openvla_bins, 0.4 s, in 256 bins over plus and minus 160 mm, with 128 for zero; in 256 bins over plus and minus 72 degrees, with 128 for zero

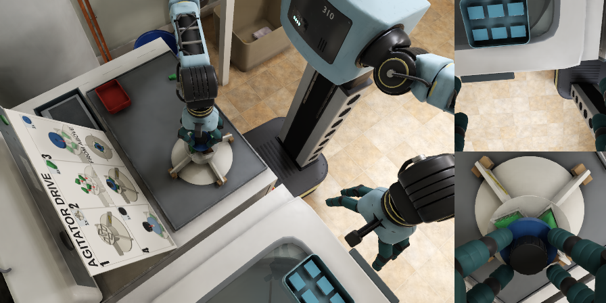R -67 -39 841, -5 43 90, 100 9 1, 29, tips 19 -22 131, 19 22 131, -19 23 130, -19 -23 131. L 246 139 592, -4 42 90, -51 -79 35, 112, tips 19 66 131, 19 -66 131, -19 -66 131, -19 66 131. Base. Camera 882, 4 -43 -90

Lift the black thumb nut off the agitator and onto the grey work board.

128 128 128 124 164 203 65 128 128 128 128 128 128 128 128 128 128 128 128 128 128 128 128 128 128 255 128 128 128 128 128 128 128 128 128 128 128 128 128 128 128
